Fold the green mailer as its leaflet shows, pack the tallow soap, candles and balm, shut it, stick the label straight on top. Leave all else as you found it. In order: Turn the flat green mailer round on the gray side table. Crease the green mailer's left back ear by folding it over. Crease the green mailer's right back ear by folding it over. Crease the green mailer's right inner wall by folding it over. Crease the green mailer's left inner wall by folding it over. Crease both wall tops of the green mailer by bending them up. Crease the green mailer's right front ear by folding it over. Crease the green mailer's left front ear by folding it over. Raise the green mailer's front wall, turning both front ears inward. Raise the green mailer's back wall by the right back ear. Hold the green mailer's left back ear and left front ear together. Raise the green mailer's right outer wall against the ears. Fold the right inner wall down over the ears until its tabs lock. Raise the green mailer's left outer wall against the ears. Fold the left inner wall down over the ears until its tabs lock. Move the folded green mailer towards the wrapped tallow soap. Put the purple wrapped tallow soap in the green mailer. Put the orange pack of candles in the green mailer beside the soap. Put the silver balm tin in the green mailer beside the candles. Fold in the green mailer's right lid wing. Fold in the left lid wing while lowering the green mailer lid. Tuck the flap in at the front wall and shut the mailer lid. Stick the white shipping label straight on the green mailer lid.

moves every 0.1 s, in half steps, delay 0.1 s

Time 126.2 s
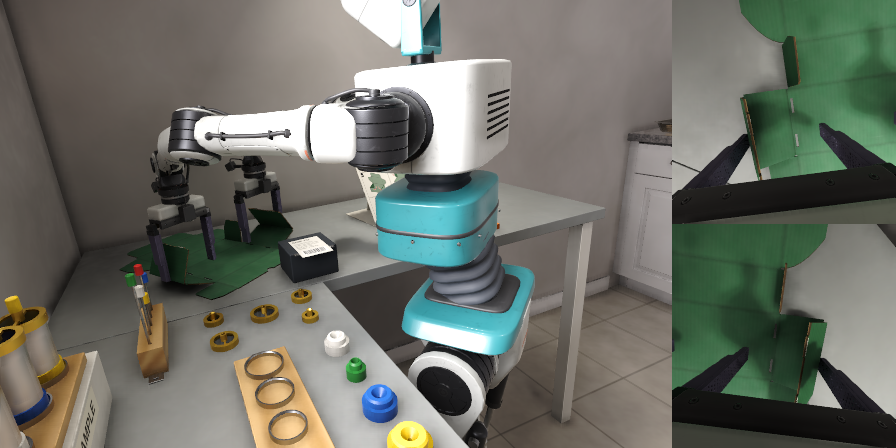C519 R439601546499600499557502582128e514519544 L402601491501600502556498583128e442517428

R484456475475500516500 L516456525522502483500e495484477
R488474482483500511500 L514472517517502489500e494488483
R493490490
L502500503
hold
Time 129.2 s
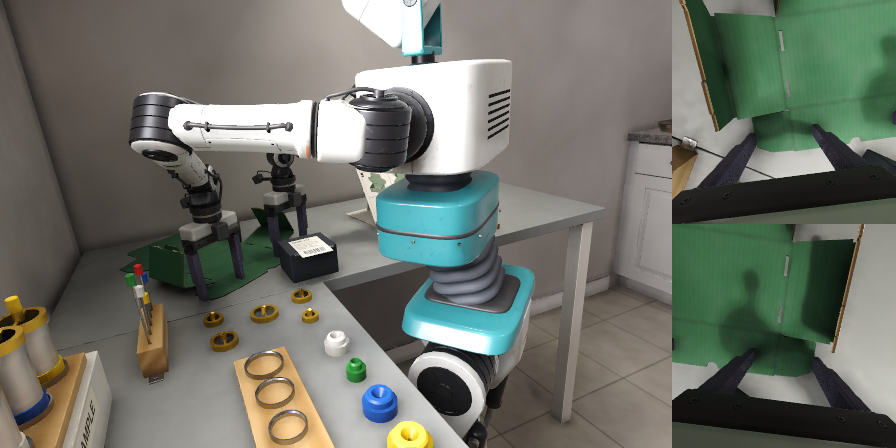C519 R461610530501600501557499582104e524512557 L425611476501600502556498583103e438511408

R491490487508500495500
R489478483492500505500
R488464482475498516500
R486456478466498525500 L504514507
R485454476466500525500
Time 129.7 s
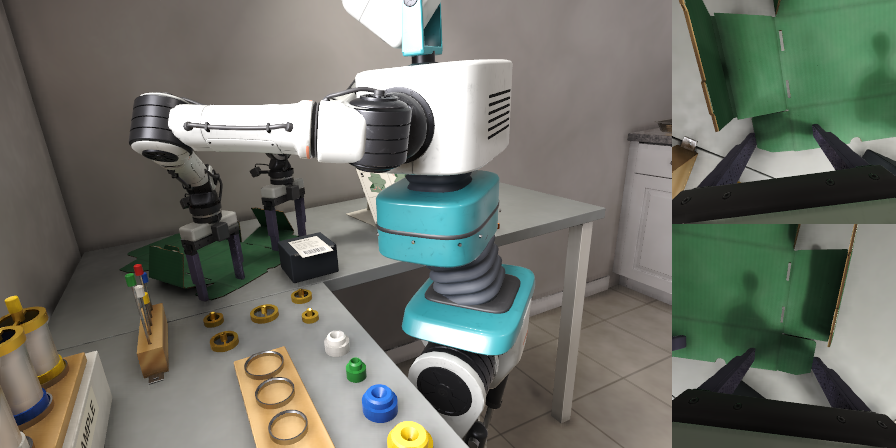C519 R461603528496600494556507582105e528509560 L425611476501600502556498583103e438511408

R482458471470500520500
R479464468478498514500
R476476463487498509500
R471486459491500504467
R468494454
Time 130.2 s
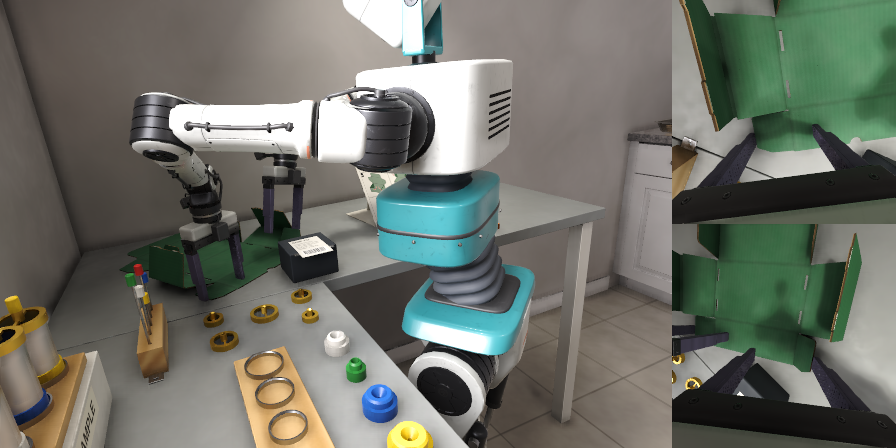C519 R457593523486597481555523581104e533508564 L425611476501600502556498583103e438511408

R468504454495500503463
R471518459
R477530465495500503460
R484540475497500502460e485518488
R490544488497500502477e487520492
